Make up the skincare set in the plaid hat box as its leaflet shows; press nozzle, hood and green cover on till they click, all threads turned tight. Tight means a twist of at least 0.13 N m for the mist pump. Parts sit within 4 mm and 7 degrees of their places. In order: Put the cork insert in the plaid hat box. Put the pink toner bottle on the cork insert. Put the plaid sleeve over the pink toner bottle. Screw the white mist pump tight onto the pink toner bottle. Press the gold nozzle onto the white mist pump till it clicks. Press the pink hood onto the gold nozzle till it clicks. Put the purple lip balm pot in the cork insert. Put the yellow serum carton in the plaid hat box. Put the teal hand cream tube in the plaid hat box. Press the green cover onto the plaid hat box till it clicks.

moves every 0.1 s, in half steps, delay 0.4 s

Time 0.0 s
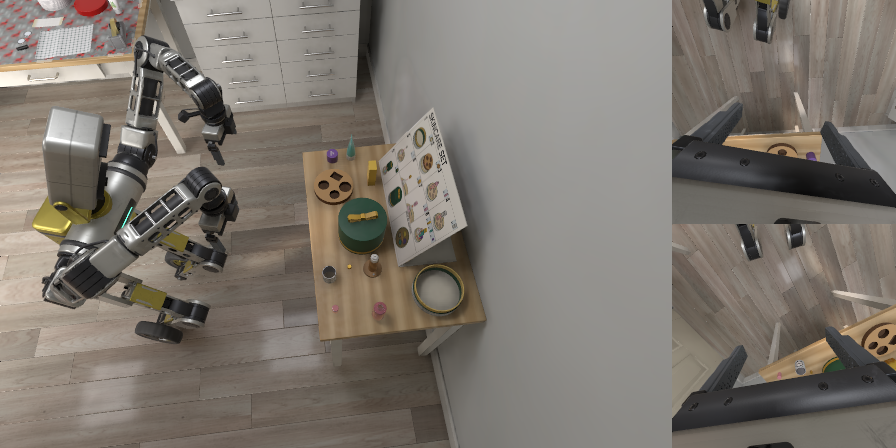C562 R429733367500600500518500598110e375691322 L417740440500600500518500598110e367696491

hold
R500496500 L500496500
R500484500e500484500 L500484500e500484500
R500468500e500466500 L500468500e500466500
R500456500e500456500 L500454500e500456500
R500448500e500456503 L500448500e499454498
R500448500e500458503 L500450500e499454498
R500456500e500458500 L500456500e500458500
R500460500e500458500 L500460500e500458500
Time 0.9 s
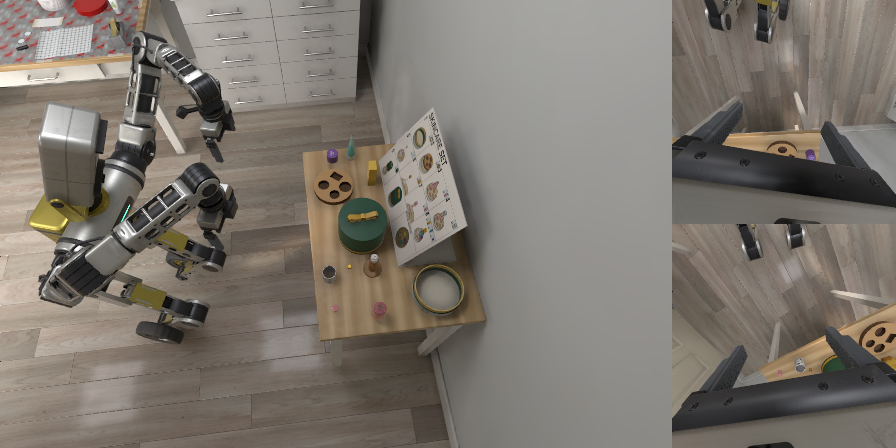C562 R429726367500600500518500598110e375685322 L417733440500600500518500598110e367690491

R500460500e500458500 L500460500e500458500
R500458500e500458500 L500458500e500458500
R500460500e500458500 L500458500e500458500
R500468500e500460497 L500468500e501462502
R500482500e502472496 L500484500e501474504
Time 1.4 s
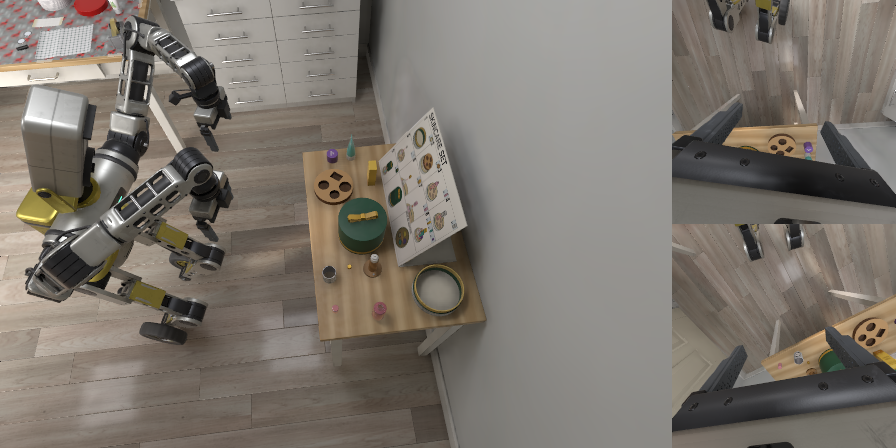C562 R429714367500600500518500598110e375674322 L417721440500600500518500598110e367678491

L500496500
hold
hold
hold
hold
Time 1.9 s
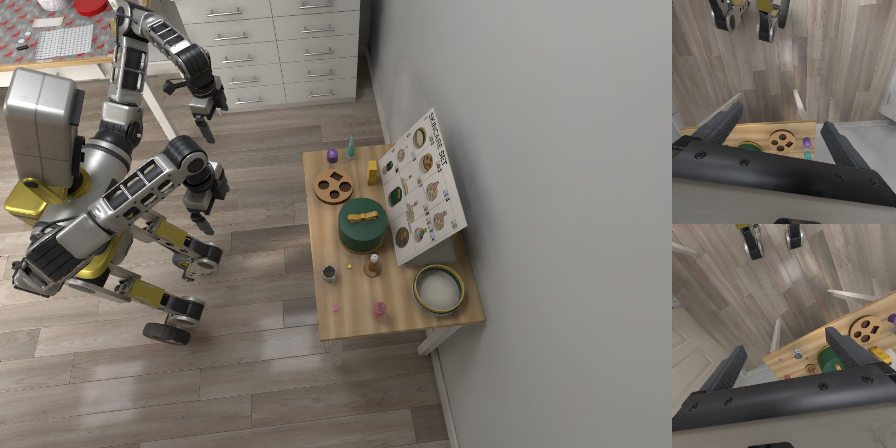C562 R429707367500600500518500598110e375666321 L417714440500600500518500598110e367670491

L501498502
L501498507499498498500
L504498517499496498500
L507496528497492497500
L508494538496490495500e478510518
L510494549495486494500e471512522
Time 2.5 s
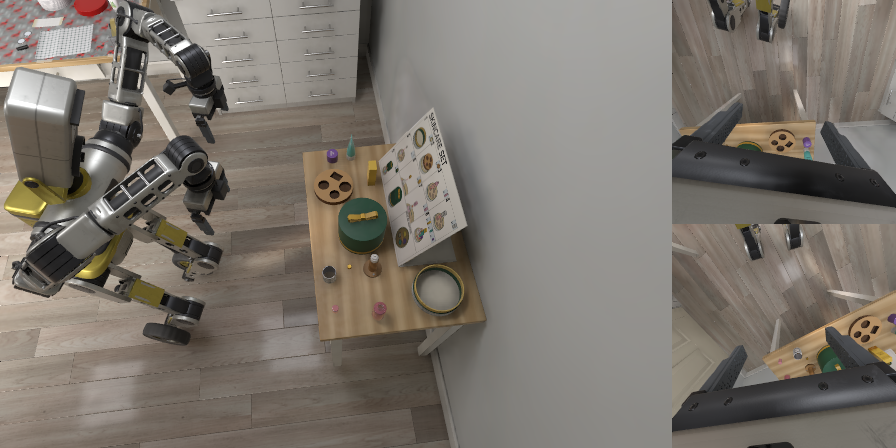C562 R429707367500600500518500598110e375666322 L417714440500600500518500598110e367670492

L510496559495484494500e471520527
L511500566494484492500e472530532
L509502573492482494500e469536534
L506508576491482495500e469542534
L504518577491482495500e471548534
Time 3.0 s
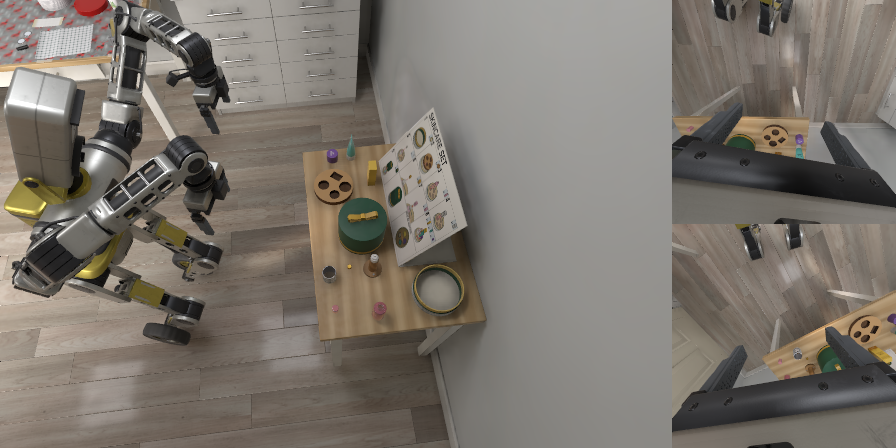C562 R429707367500600500518500598110e375666321 L419713449504600497510503599110e363673496

L504526577489482496500e474556535
L506536573487484497500e483562533
L508546566487486500500e490566529
L511554556488490502500
L513560544490494503500e507570520
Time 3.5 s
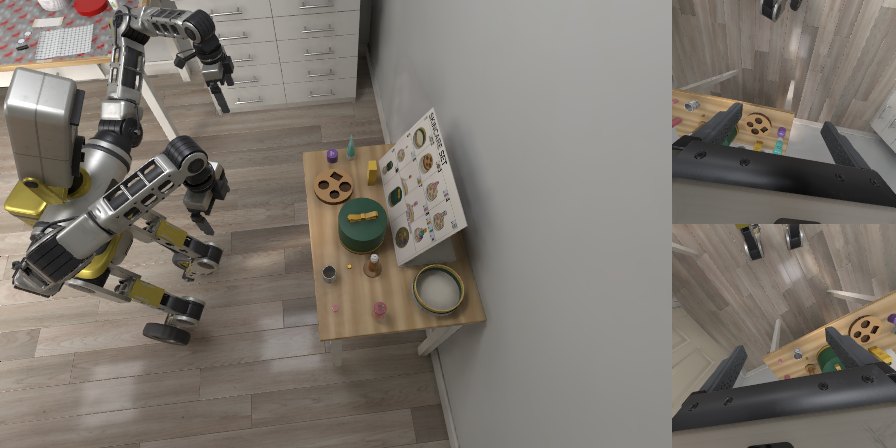C562 R429707367500600500518500598110e375666321 L422715470511599489492512599110e353687507

L517564530488498505500e520570515
L521566516491502505500e526566509
L525566502494506505500e535562505
L532562489497508505500e546554498
L537556479499512506500e553550492
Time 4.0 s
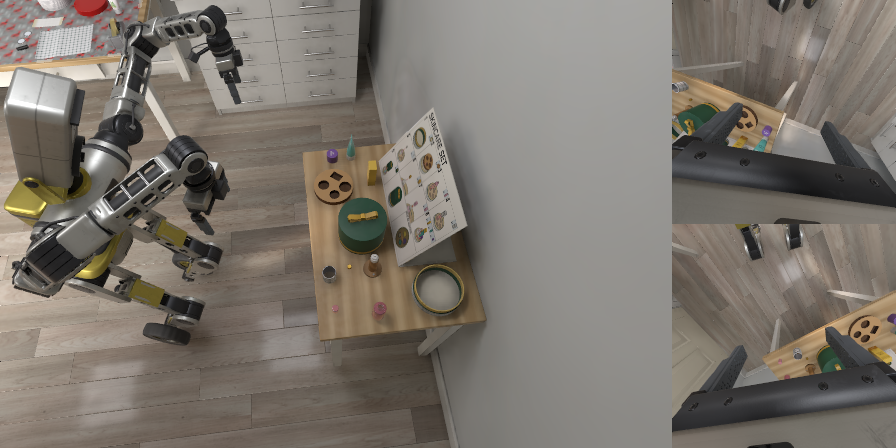C562 R429707367500600500518500598110e375666321 L424727485512597479483523596110e353702513

Re498498501 L538548471502514506500e557542487
L537540466507516505500e560532484
L539528462510518502500e559520480
L539524462511518501500e557510478
L537514464513518500500e552500478
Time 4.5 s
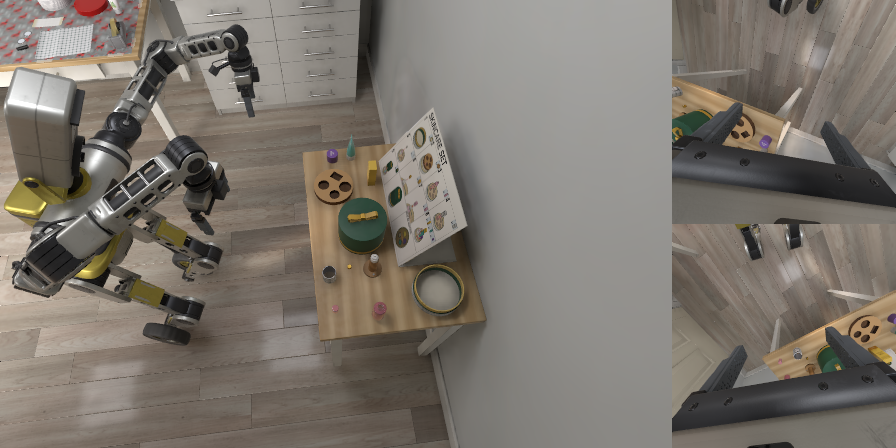C562 R429707367500600500518500598110e375666321 L432744484506596472488528595110e363718513

L534506466516516500500e550492476
L530502470516514500500e543490477
L528498474514514498500e537488479
L525494480514512498500e533488480
L522492482513510497500e528488484
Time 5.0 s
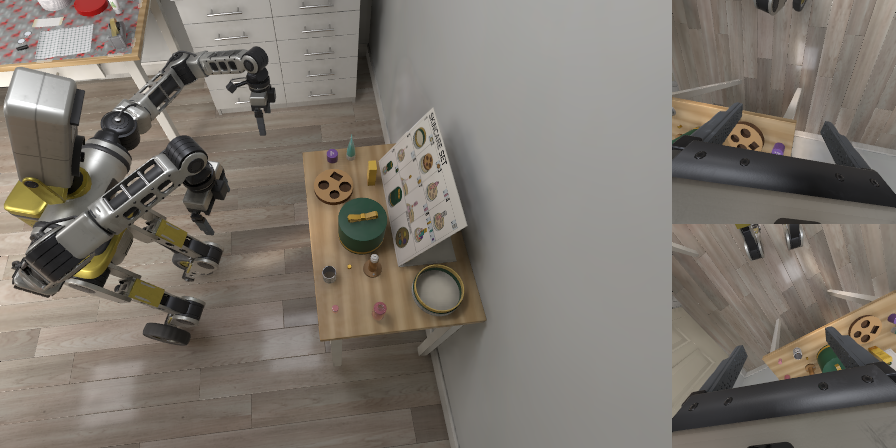C562 R429707367500600500518500598110e375666322 L443752474499598482504518598110e381723506

L517492486512508495500e520488483
Re502500499 L514494491510506497500e514488488
L508496494507504499500e511490491
L505496496
hold
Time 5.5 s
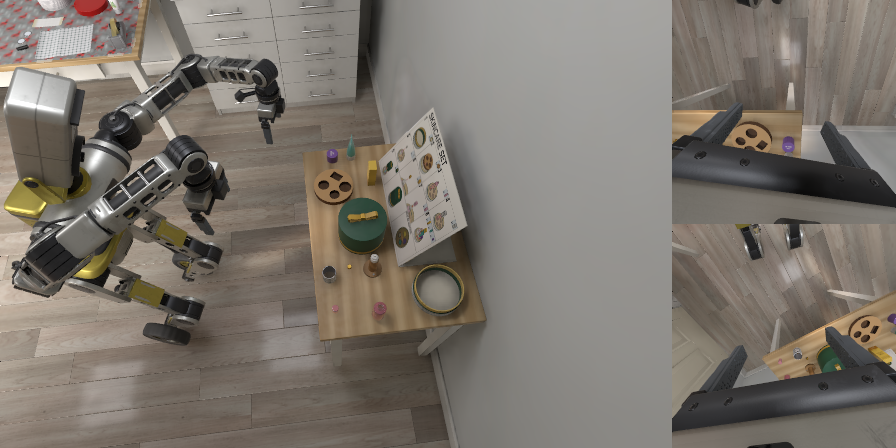C562 R429707367500600500518500598110e375665322 L449751468499600494515506599110e389720501

hold
hold
hold
B504500499
B514500495
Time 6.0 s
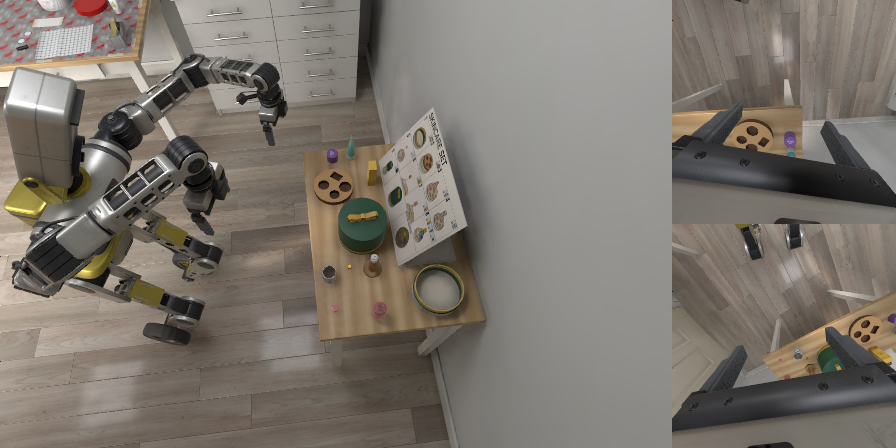C562 R429707367500600500518500598110e375665322 L451750466500600500518500598110e391718499

B529500491
B542500487
B552499484
B558499482
B561499481
B560499481
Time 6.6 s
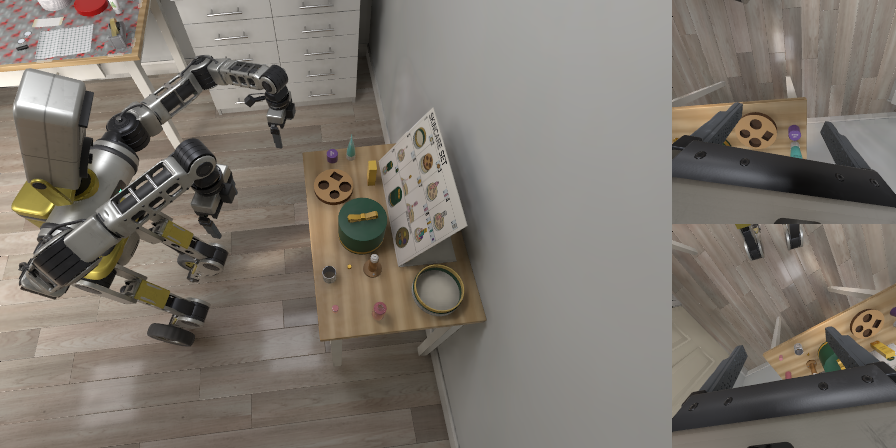C562 R439707363500600500520500598110e384665318 L464750461500600500520500598110e405718495

B555499482
B546499485
B535499489
B522500493
B509500498
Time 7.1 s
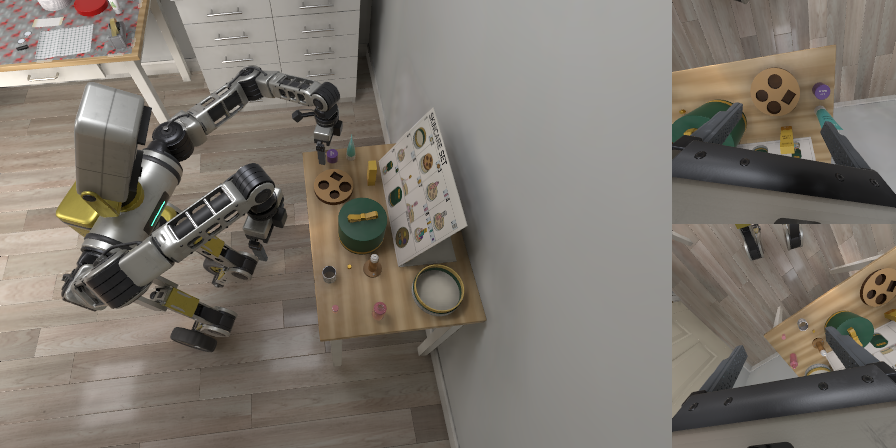C562 R469707348500600500527500596110e410665307 L500750445499600500527500596110e443718483

B503500507
B506500518
B513501530
R504502502 B520501541
L500502503 B525501551
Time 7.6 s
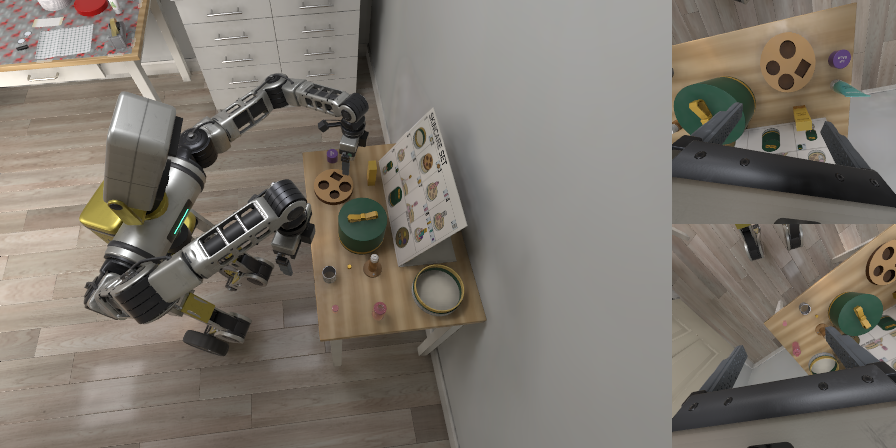C562 R478707342500600500529500596110e419666303 L511750439499600500529500596110e456718478

B529501559
R501502502 B532502566
B534502572
L500502503 B536502576
B537502578
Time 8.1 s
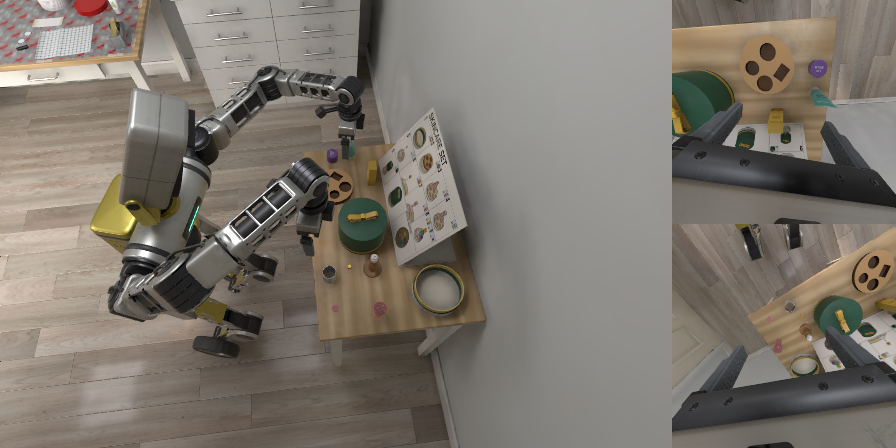C562 R493707358500600500513500599110e441665310 L509750459500600500512500599110e447718488

B537503578
L500500500 B535503577
B533503573
B531502567
B528501559
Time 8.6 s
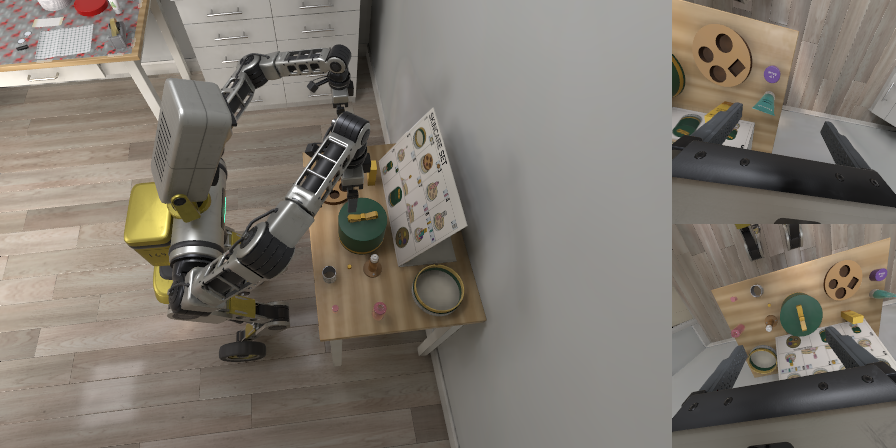C562 R512707389500600500484500599110e476666328 L499750490500600500484500599110e432718501

L502500499 B524501550
B519501541
B514501530
B509500518
R500498497 L502498499 B503500507
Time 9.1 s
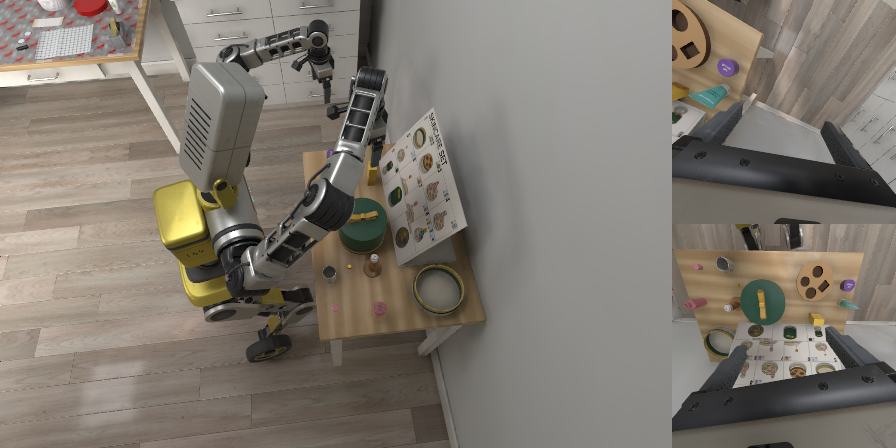C562 R520707417500600500463500593110e497666348 L485750513500600500463500593110e418718508

L503498497
R500498497
hold
hold
hold
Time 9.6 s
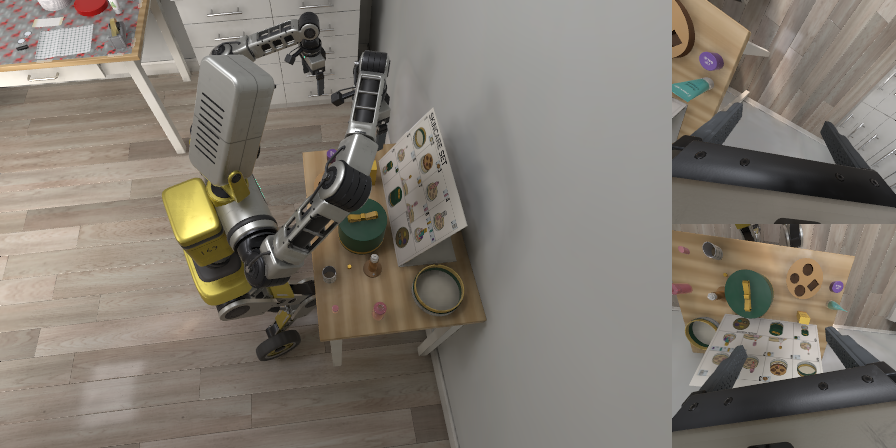C562 R522707427500600500455500590110e505666358 L480750520500600500455500589110e412718510

R498504501500504500460
R490530506500528500460
R479558512500554500460
R473578517500572500489e491496508
R469586518500582500500e484494516
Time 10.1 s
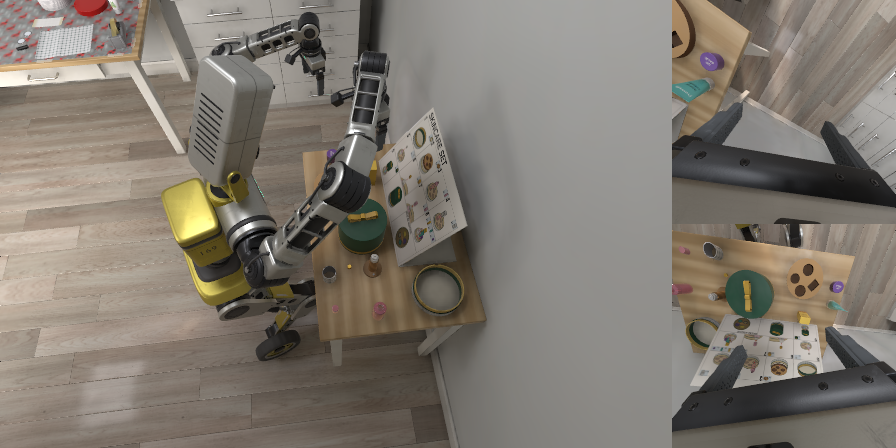C562 R521707427500600500456500590102e505666358 L480750519500600500455500589110e412718510

R467590520500586500500e482494523
R467590520500588500500e479496528
R465592521500588500500e475500536
R467592520502588499500e484510537
R468592521502588499500e505524535
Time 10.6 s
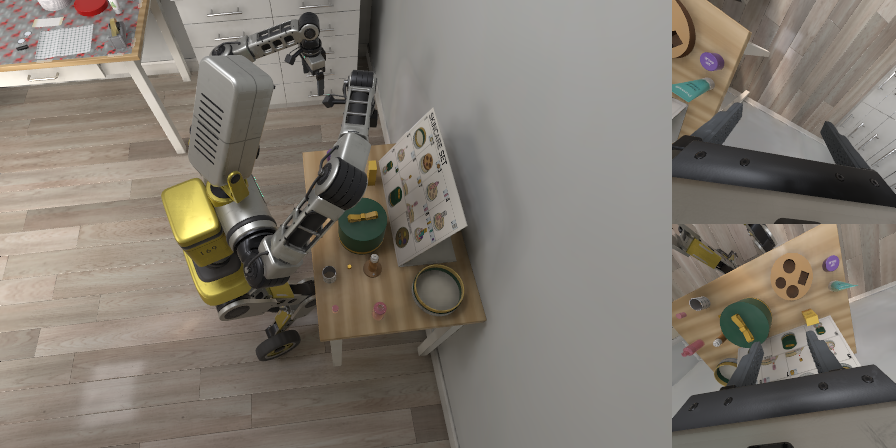C562 R514728431500600500520500598061e503665361 L480750520500600500455500589110e412718510

R470592520501586502500e521538535
R467592520501584502500e527546535
R469592518502580499500e527552535
R472592516502570499500e527558535
R479590512500556500500e526562531
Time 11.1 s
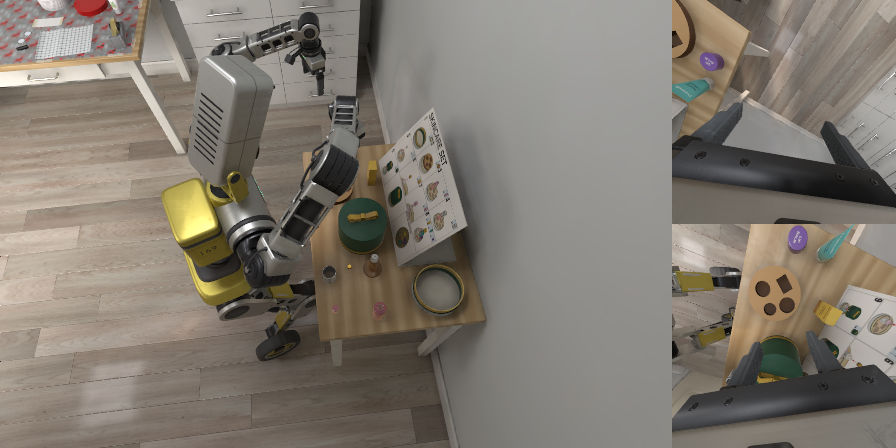C562 R506753437500600500585500552061e502669371 L480750519500600500455500589110e412718510

R486586509500540500500e525562526
R492576506500526500500e525562521
R495560504502514499500e523552512
R497542503502506499500e518540506
R500522500
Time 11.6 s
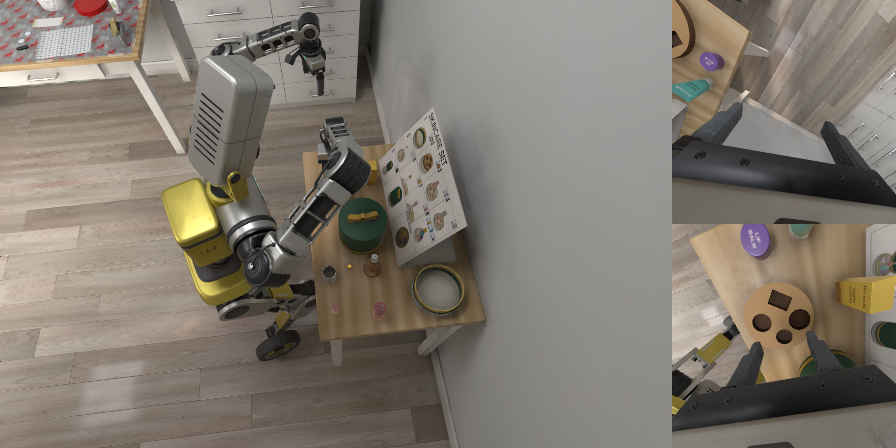C562 R499778441500600500600500497061e509685380 L480750520500600500455500589110e412718510

hold
hold
R500500500
hold
hold
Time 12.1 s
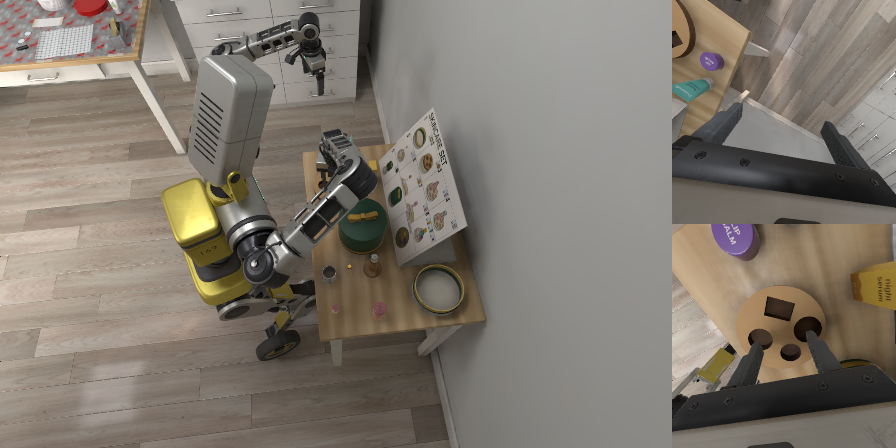C562 R498787441500600500599500490061e512694382 L480750519500600500455500589110e412718510

R496520498e508522501
R496538498500500503500e517542502
R496548498e518552503
R498542501e516546500
R498526501
hold
R502502499
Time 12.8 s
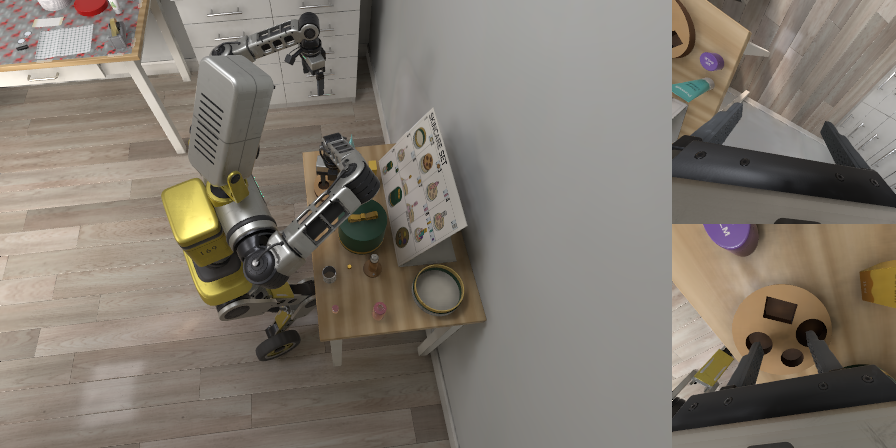C562 R498794441499600500599501490061e515701382 L480750520500600500455500589110e412718510

hold
R500500500
hold
hold
hold
hold
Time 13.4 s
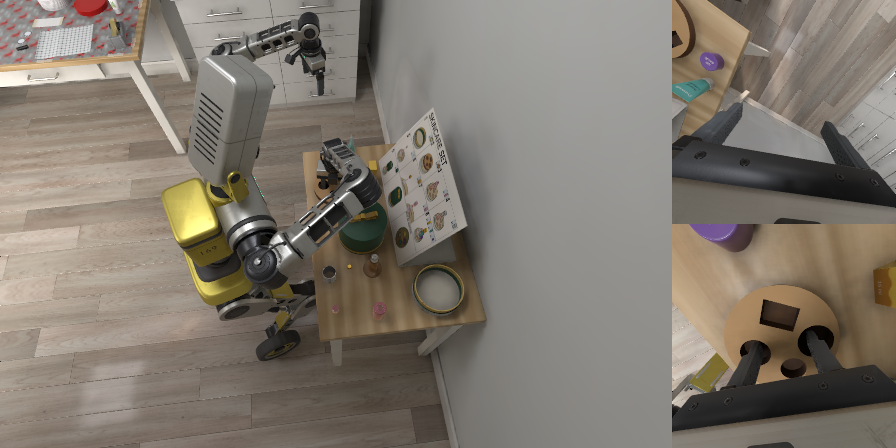C562 R498797441499600500599501490061e516705382 L480750520500600500455500589110e412718510

R498500501500500500471
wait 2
R499500498
R502480499
R503448500500502500500
R510418502500510500500
R517400502500520500500
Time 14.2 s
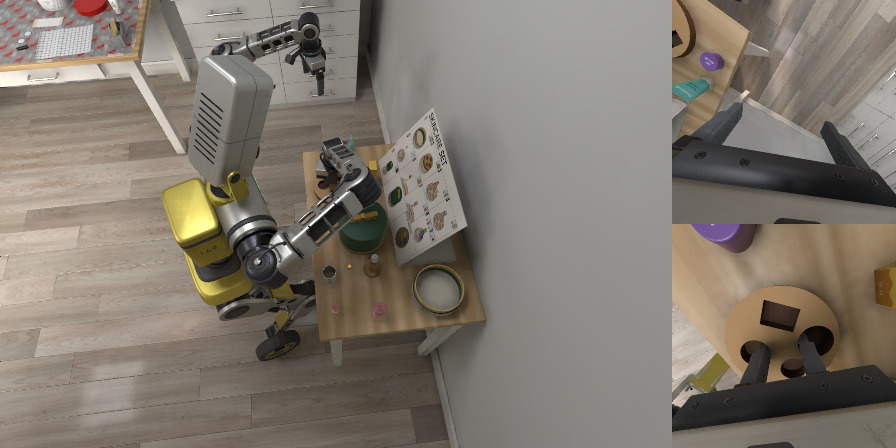C562 R497797441499600500599501490038e516705382 L480750520500600500455500589110e412718510

R530394501500530500500
R539396504498542501500
R550404495498550501500
R559416477499552498500
R561438452499544498500
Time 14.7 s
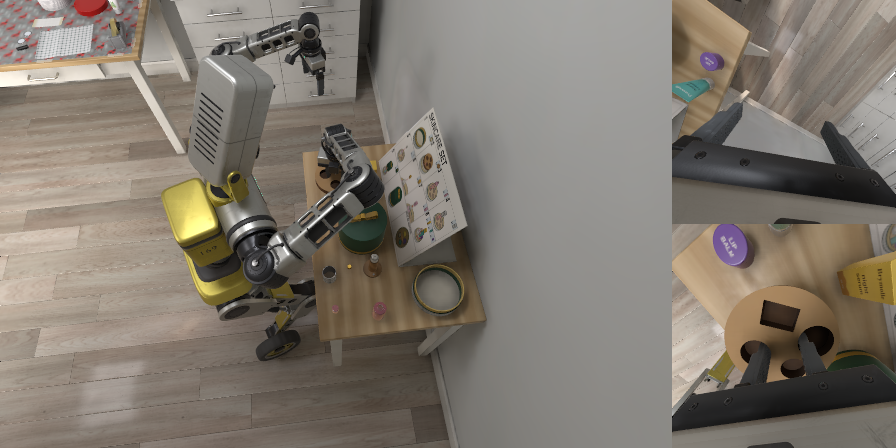C562 R501776442500600501597500476038e516693376 L480750520500600500455500589110e412718510

R559468424500530500500
R555490407500518500500e524476410
R550504401498512501500e520484408
R546508399498510501500
R548508398500510500500
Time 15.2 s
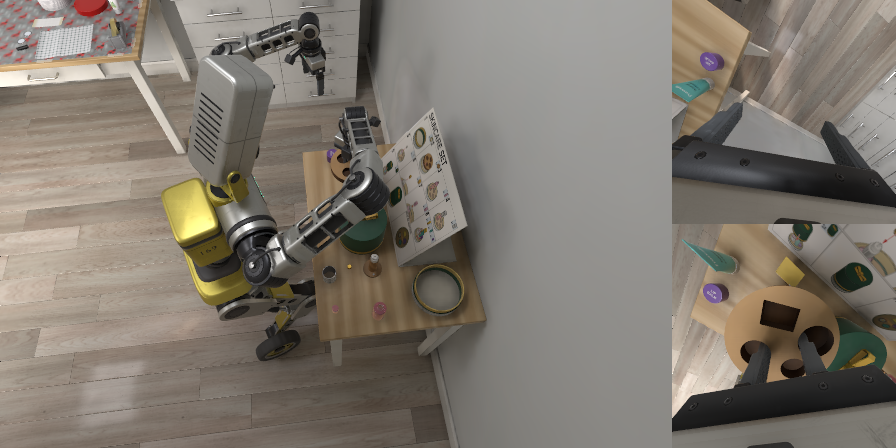C562 R516757432500600500580500440038e519683362 L480750520500600500455500589110e412718510

R549508399499510498500
R547508401497510500500
R547510401498510501500
R549508399500510500500e502532402
R546508399499508498500e500546401
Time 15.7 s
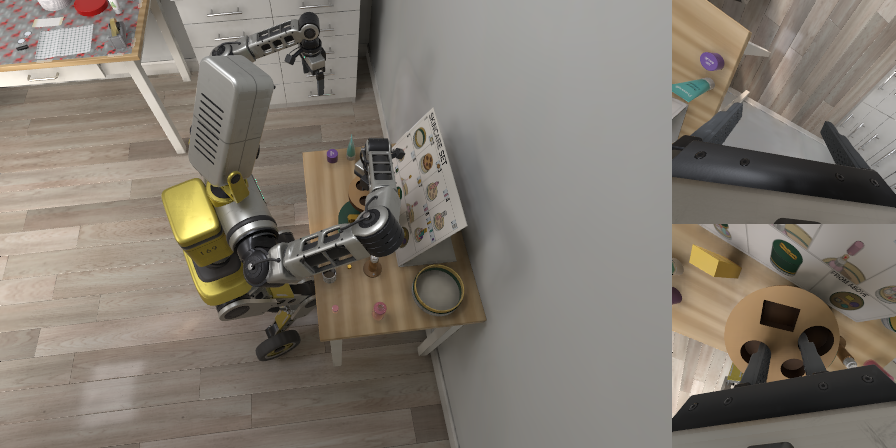C562 R528758407499600501574501432038e523681341 L480750520500600500455500589110e412718510

R546510399497508500500e494550406
R547510401500510500500e485552411
R547508401500510500500e478548417
R549508399499510498500e474542428
R549508399497510500500e472544435
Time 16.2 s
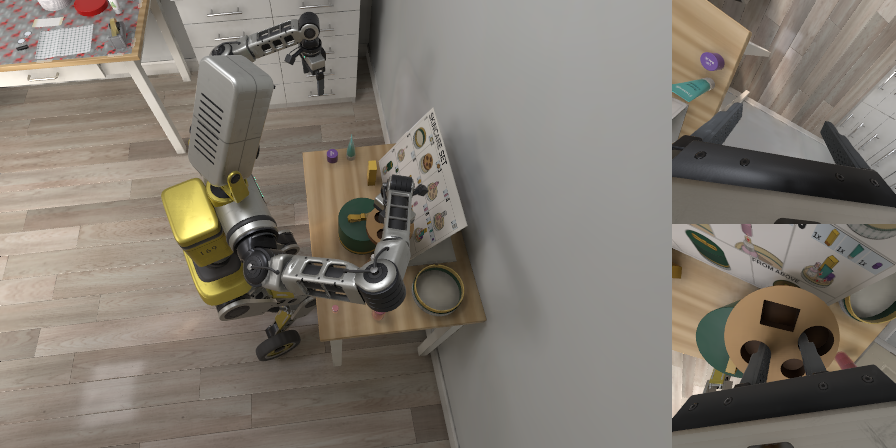C562 R542761377499600500567500426038e523691309 L480750519500600500455500589110e412718510

R554512406498510501500e477542451
R564518418500508500500
R579526445499506498500
R591538481499504498500
R587552508
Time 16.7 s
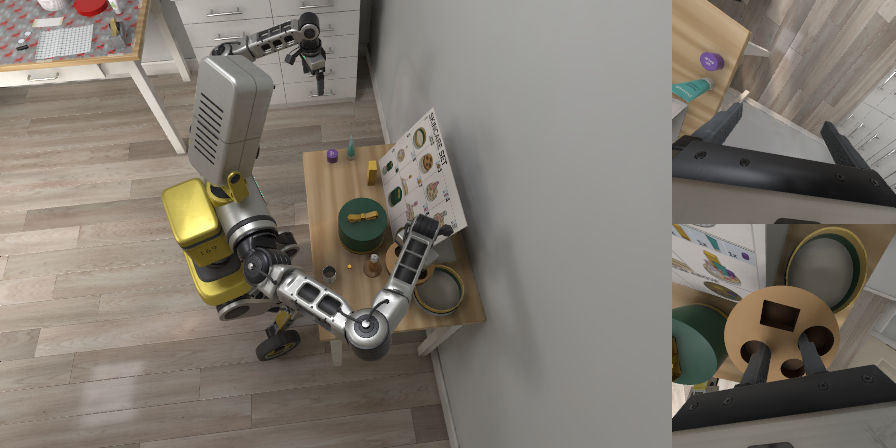C562 R556764350499600500559501420038e516703290 L480750519500600500455500589110e412718510

R567566517
R540568516
R517556512
R505534506
R500514503
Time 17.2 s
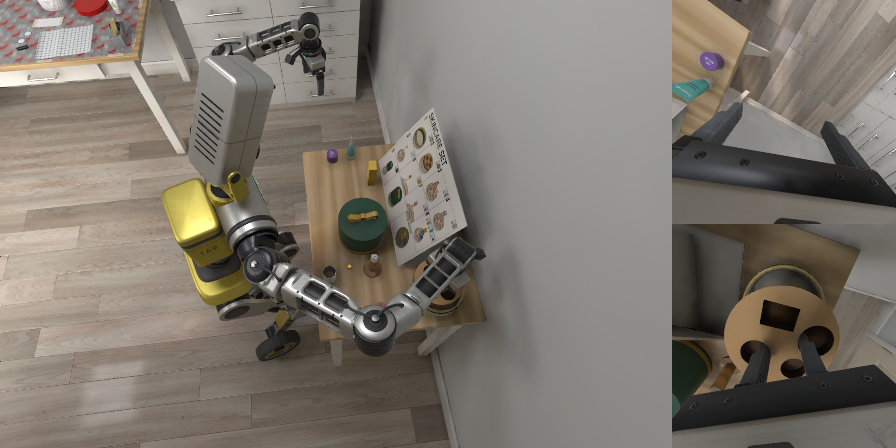C562 R576776344499600500557500418038e523707299 L480750520500600500455500589110e412718510

R500504503500502500500
hold
hold
hold
R499504498502498499500
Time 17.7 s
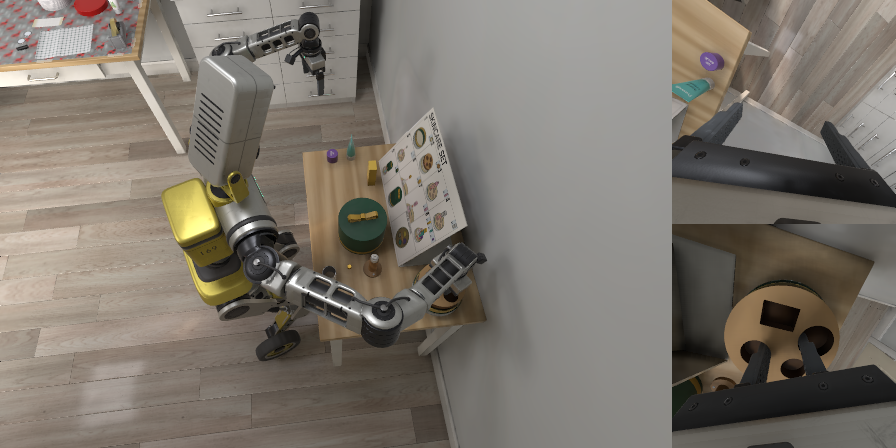C562 R579784346500600500556500417038e525710301 L480750519500600500455500589110e412718510

R499510498
R499514498
R499516498
R500528500
R500540500
R500544500
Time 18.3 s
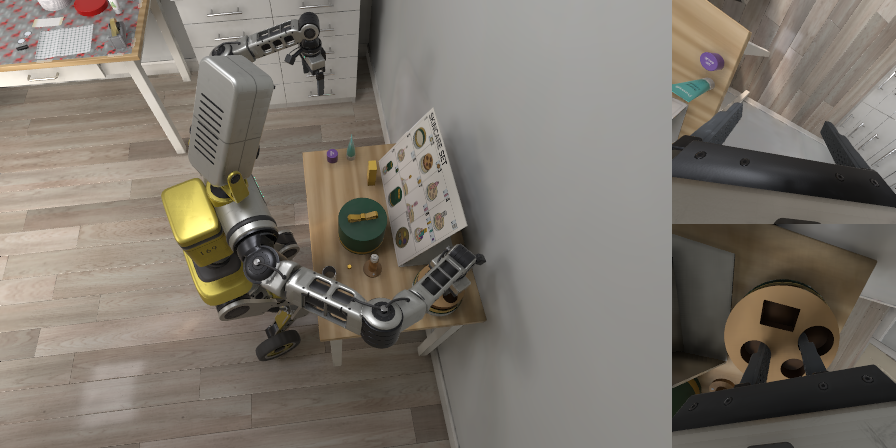C562 R578786346500600500557500418038e525711301 L480750519500600500455500589110e412718510

R500538500e507506512
R500522500e504500507
Re503502503
R500502500
hold
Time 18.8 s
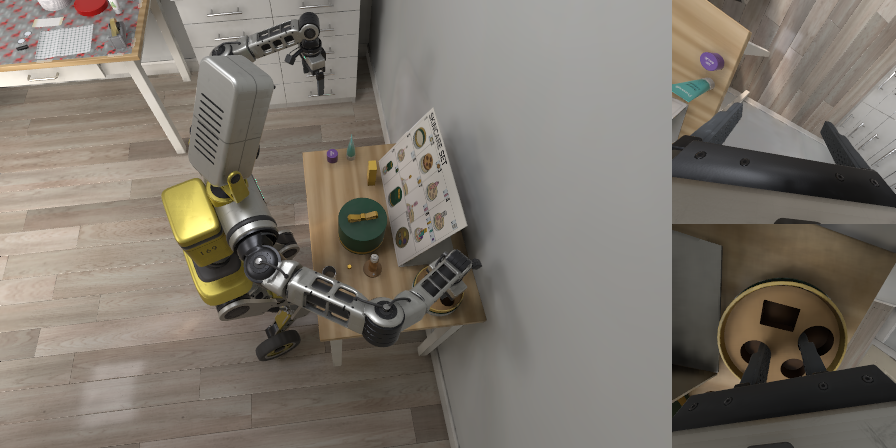C562 R578796345500600500557500418038e526714303 L480750519500600500455500589110e412718510

R499502498
R492500494
R484500487
R477500482e486510470
R478500480e483514467
R476500478e483506470
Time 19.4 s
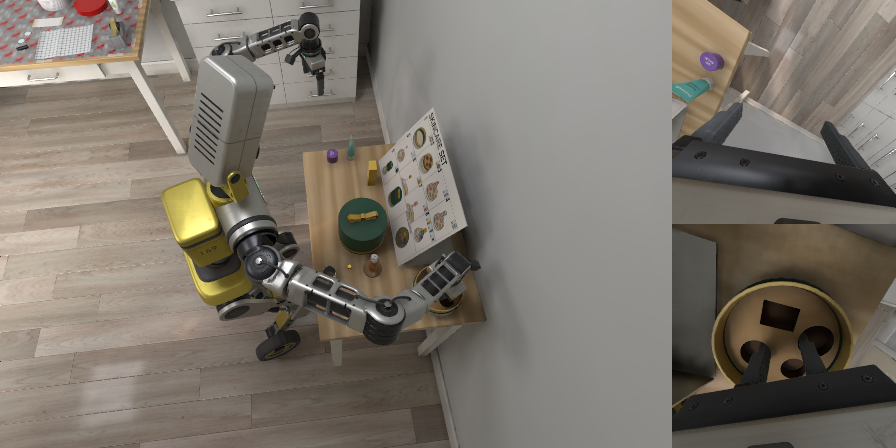C562 R578796345500600501557500418038e526714302 L480750520500600500455500589110e412718510

R476500481
R480500485
R485500489
hold
R497500497
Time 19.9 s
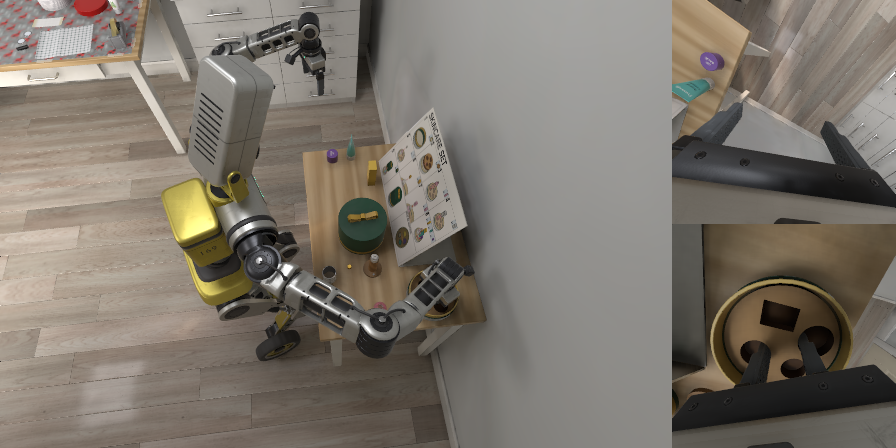C562 R572796340500600500557500418038e522716294 L480750520500600500455500589110e412718510

hold
hold
hold
hold
hold
R502502499
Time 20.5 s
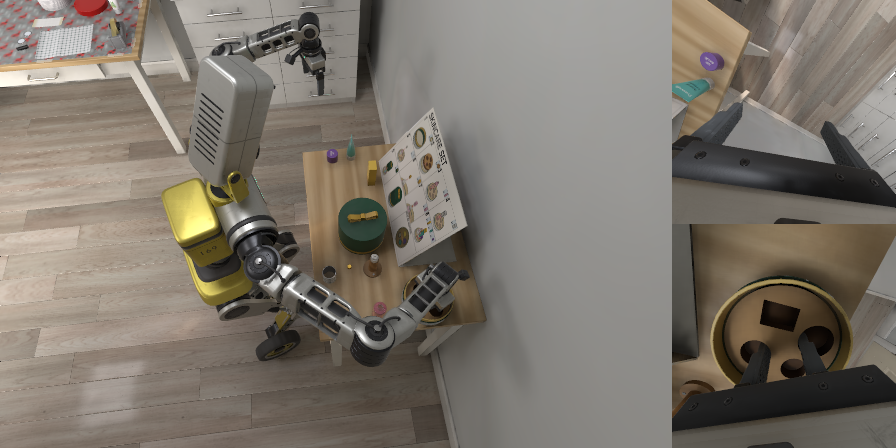C562 R570796338500600501557500418038e520716292 L480750520500600500455500589110e412718510

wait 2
R502500499500500500524 L518502469500504500460
R502494499 L538504440500510500460
R500466500 L551504418501514502462
R495432504 L555504410500514500500
R486406512e492486491 L558504404500516500500e559488490
R476398518e486472486 L558504404500516500500e561478486
R459402526e485468489 L558504404500516500500e570486484
R444410536 L558504404499514498500e572494477
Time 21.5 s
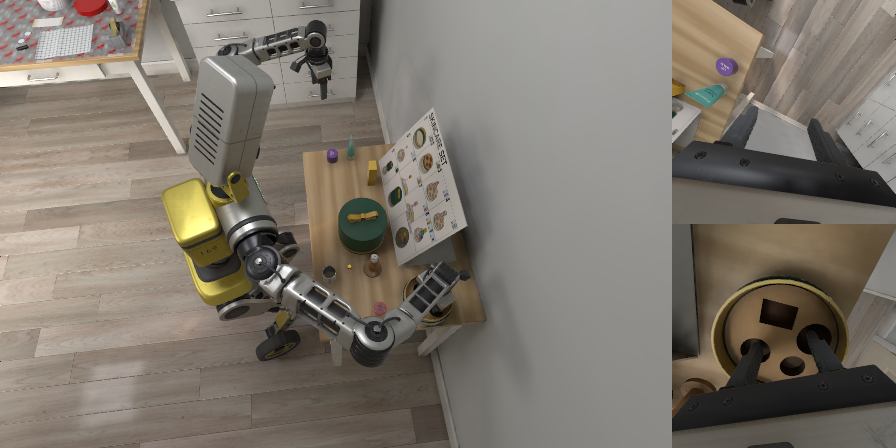C562 R570791338500600501557501418062e519714291 L488751506499600500462500593058e422719509

R435420544 L558506404499514498500
R433426545 L558504407499516498500
R444440539 L557504406500516500500
R461458528 L558504404500514500500
R479478515 L558506404500516500500
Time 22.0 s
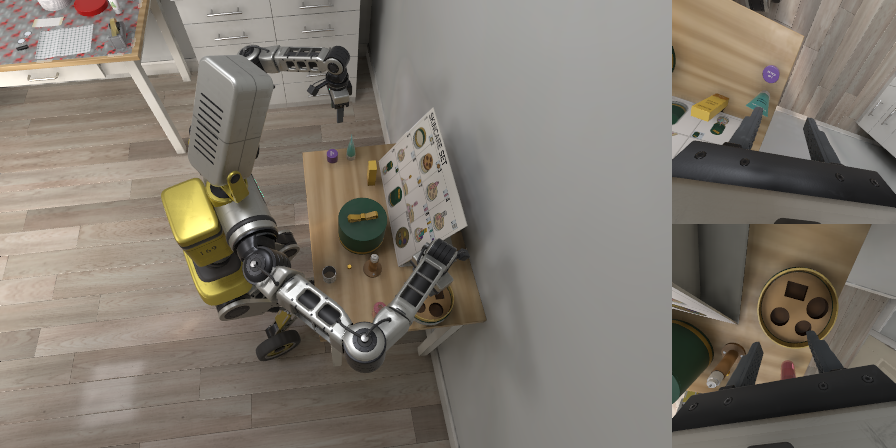C562 R560766345501600501557500418062e515707288 L504752480500600500476500597058e441716503

L560506406499516498500e569490440
Re499498498 L558506404499516498500
L557502409499514498500
L547502425499512498500
L532504448502508499500
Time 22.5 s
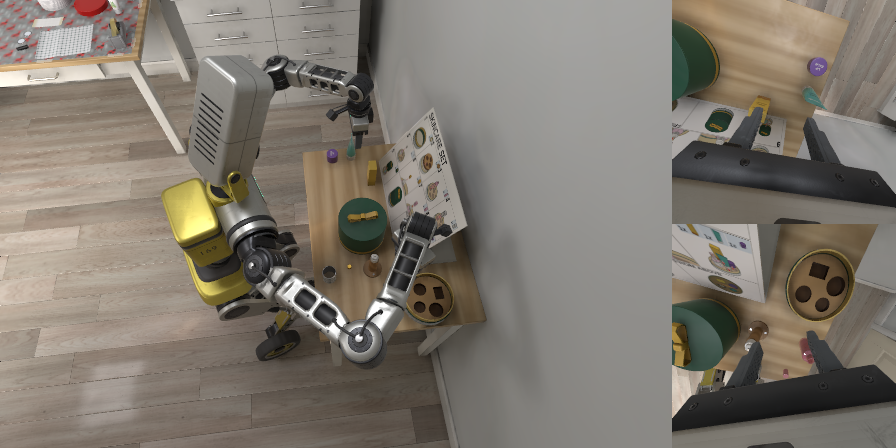C562 R549754353500600500557500418062e515705289 L519754454499600500490500600058e462715489

L517502473502504499500
hold
L500500500
hold
B500500499
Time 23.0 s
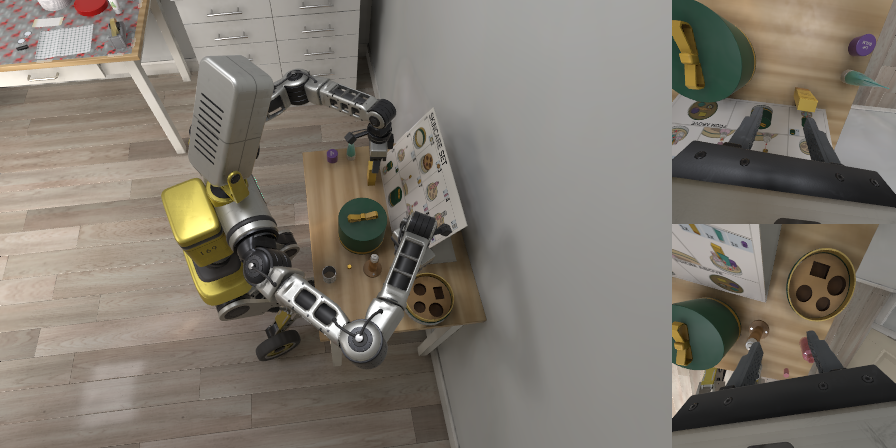C562 R549754353500600500557500418062e515704289 L531754435499600501501499600058e473713474

B500500495
B500500486
B500500475
R500500497 L502500499 B500500464
L502500499500502500500 B500500455
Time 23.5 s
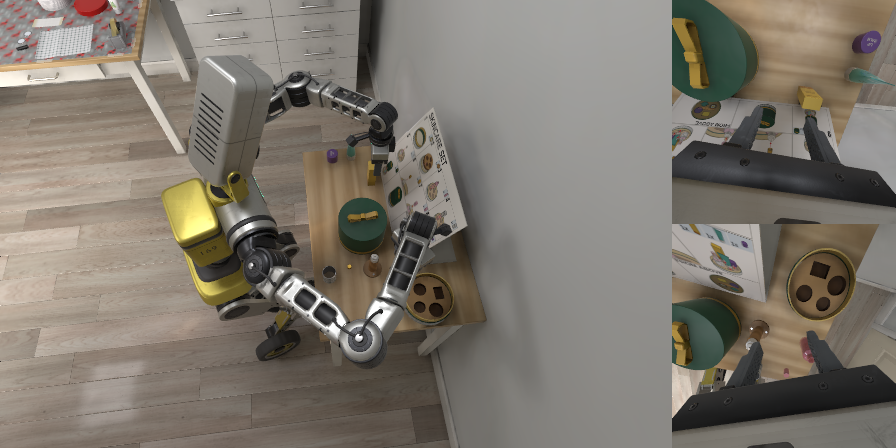C562 R549754352500600500557500418062e515704288 L532754434500600500501500600058e474713474

R499500498 L500500497 B500500447
R499500498 B500500439
B500500433
B500500428
B500500424
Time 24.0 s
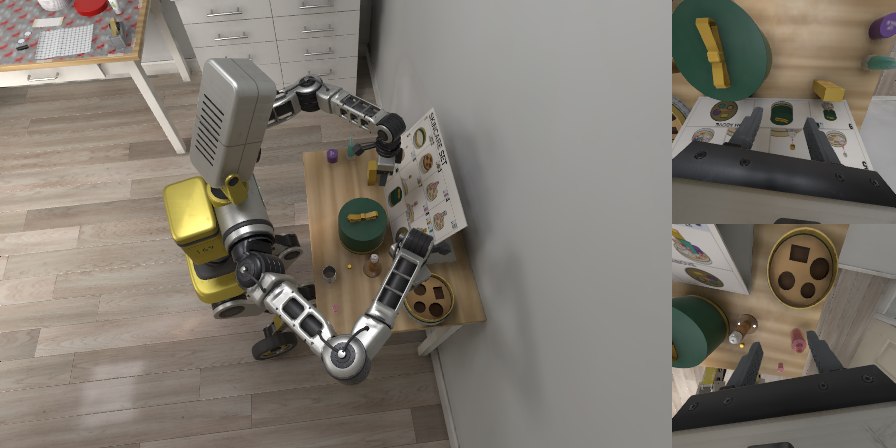C562 R544754337500600501546501411062e501704276 L538754420500600500514500599058e487713466

B500500421
R499500498 B500500420
B500500420
B500500422
B500500425
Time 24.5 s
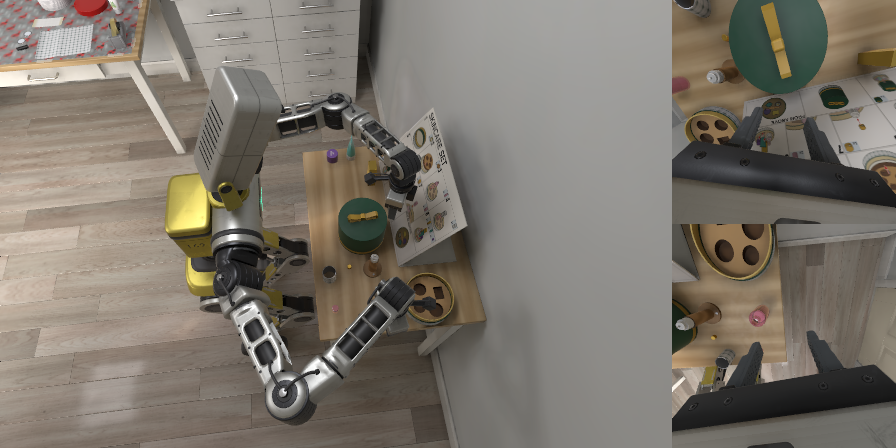C562 R528754307500600501521501402062e469704259 L544755389500600500540500592058e508713445

B500500429
B500500435
R501500502 B500500442
B500500450
B500500459
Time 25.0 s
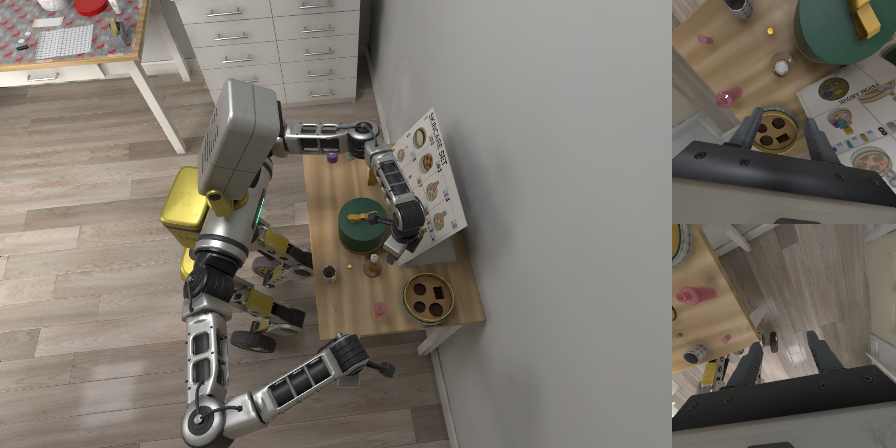C562 R503754279500600501492501400062e433704251 L542754353500600500565500576058e523713419

B500500469
L501500502 B500500479
R503500500 B500500489
L501500502
R501500502 L501500502
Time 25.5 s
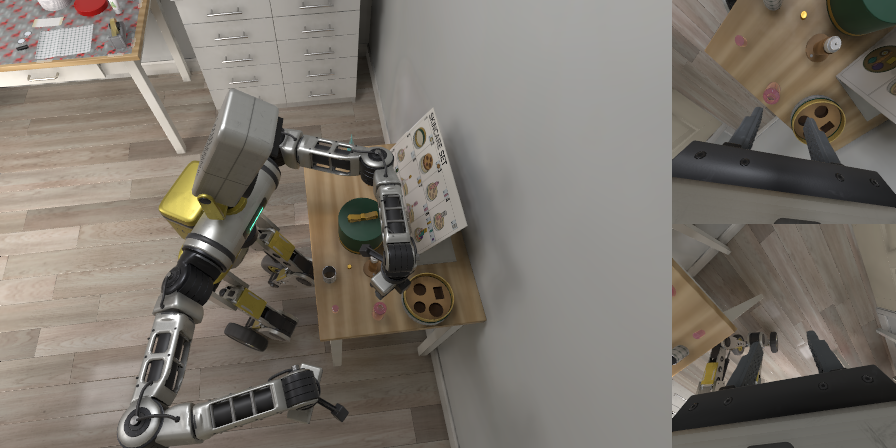C562 R483754267500600501474501403062e413704251 L535754332500600500577500563058e528713403

hold
hold
L500504500
L497530500
L494558499
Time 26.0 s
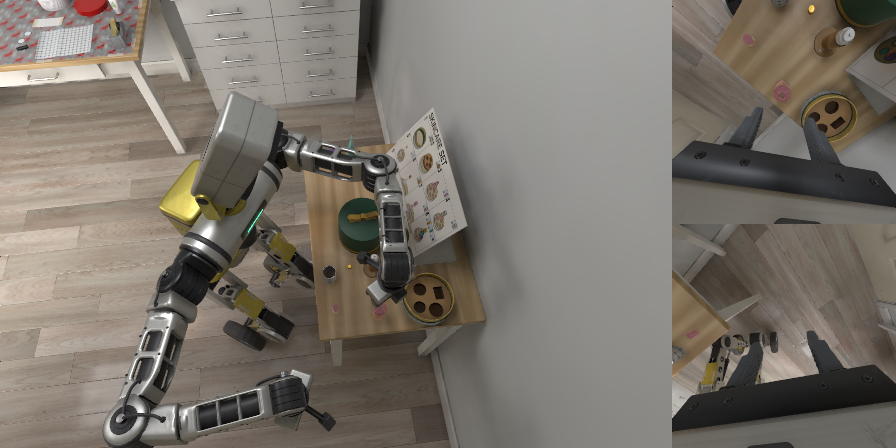C562 R479754265500600500470501405062e408704252 L533754328500600500580500560058e529713399

L496572498
L499568498
L500542500
hold
hold
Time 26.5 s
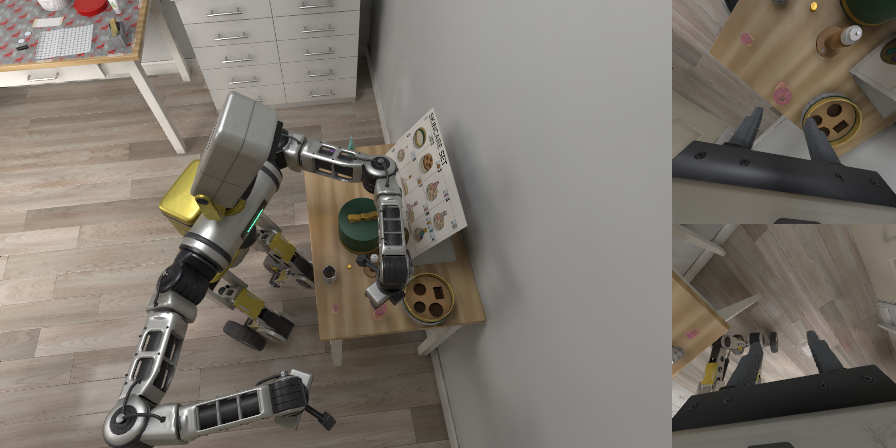C562 R479754265500600500470501405062e408704252 L532761328500600500580500560058e529717399

L500500500
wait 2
L497524500498498501500
L497548500
L497558500
L499556498
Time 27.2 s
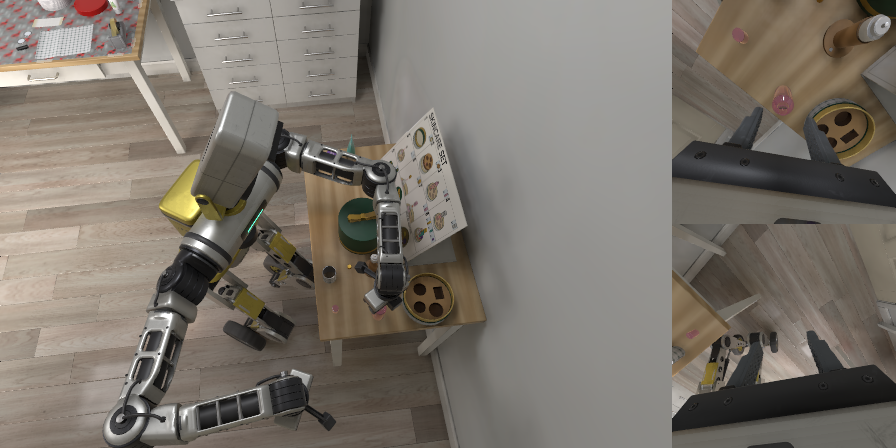C562 R479754265500600500470501405062e408704252 L532770328500600500580500560058e529722400

L500556500e498518501
L500552500e497518497
L500532500
hold
hold
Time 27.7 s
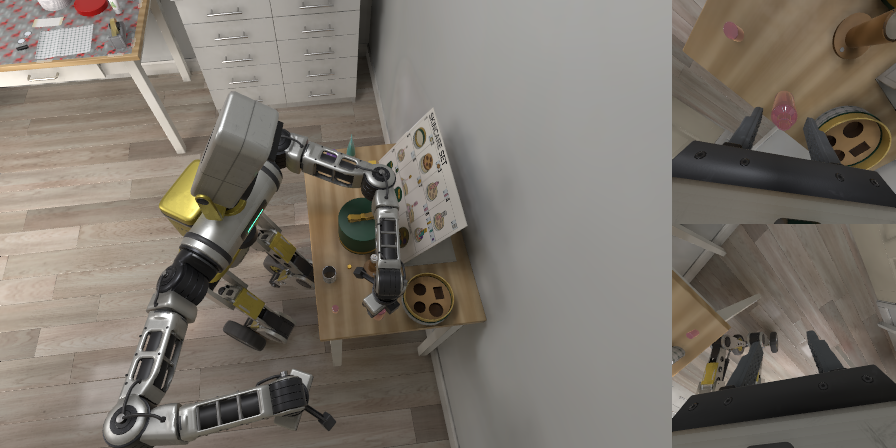C562 R479754265500600500470501405062e408704252 L532783328500600500579500561058e529729400

hold
L500500500500500500472
hold
hold
hold
L501482502
